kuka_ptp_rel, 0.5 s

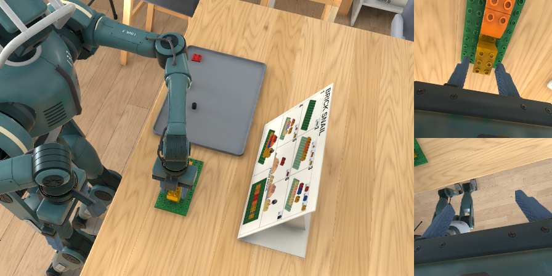R joints 2 124 25 107 -48 102 -151, 325 -354 326, 0 0 -100, 0 -100 0, 110. L joints 96 -2 -99 72 -81 83 -16, 465 -84 68, 1 -1 -100, 100 2 1, 47. Torso joints 433. Base. Camera 645 -718 1241, -10 58 -81, 96 28 8

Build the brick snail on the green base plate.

R: PTP_REL {A1 -0.04, A2 0.09, A3 0.06, A4 -0.11, A5 0.07, A6 0.04, A7 -0.03}
L: PTP_REL {A1 5.39, A2 12.31, A3 2.58, A4 13.41, A5 2.90, A6 3.46, A7 1.15}
